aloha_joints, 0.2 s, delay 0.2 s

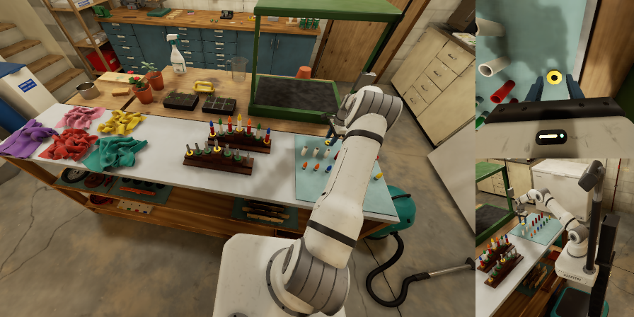R joints 21 58 65 0 57 -117, 704 -249 36, 0 1 -100, 100 9 0, 46. Torso joints 562. Base. Camera -1 159 707, 62 7 -79, 11 -99 0
[0.371, 1.020, 1.129, 0.006, 0.999, -2.036, 0.42, 0.562, 0.000, 0.000, 0.000]

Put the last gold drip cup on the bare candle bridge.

[0.371, 1.020, 1.147, 0.011, 0.972, -2.031, 0.42, 0.562, 0.000, 0.000, 0.000]
